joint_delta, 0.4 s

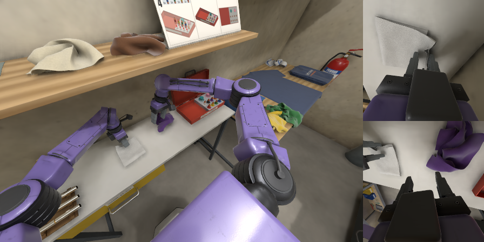R joints 102 53 75 91 -46 -88 45, 558 -233 120, 4 26 -97, 26 -94 -24, 60. L joints 85 -3 82 44 63 99 -66, 595 -23 29, -3 0 -100, 99 12 -3, 28. Torso joints 732. Base. Head -38 48. Camera 112 -48 616, 53 -41 -74, -62 -79 0

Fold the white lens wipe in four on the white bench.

L511513495526470453542500 B500500500
